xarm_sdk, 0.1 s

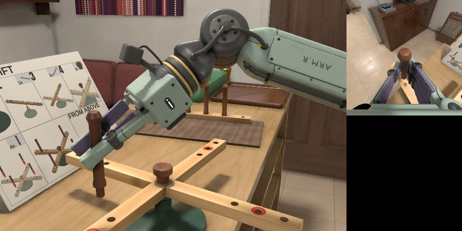R 535 692 205, 38 71 -59, 88 -47 1, 14. Base. Camera 172 966 400, 60 -74 -31, -78 -63 0
arm.set_servo_cartesian([535.1, 692.3, 205.0, 179.0, -54.0, 63.0])
arm.set_gripper_position(97)
base.move(0.0, 0.0, 0.0)

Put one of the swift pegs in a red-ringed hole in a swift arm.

arm.set_servo_cartesian([529.9, 716.3, 186.0, 179.4, -54.7, 67.1])
arm.set_gripper_position(2)
base.move(0.2, 0.0, 0.0)
